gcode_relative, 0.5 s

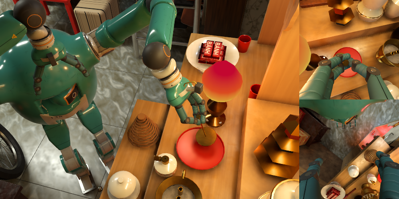R 303 33 254, 0 0 -100, 0 100 0, 126, tips 0 -75 146, 12 74 147, -12 74 147. L 594 328 173, 52 25 -81, 45 -90 1, 0, tips 0 3 144, 12 -4 146, -12 -1 146. Camera 947 22 866, -56 26 -79, 49 87 -7

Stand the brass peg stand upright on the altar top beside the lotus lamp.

T2 G91 G1 X-21.8 Y-0.1 Z0.1 A-1.3 B0.0 C0.0 S0.0
T2 M100 (thumb) 0.0 0.1 0.1
T2 M100 (middle) 0.0 -2.9 0.7
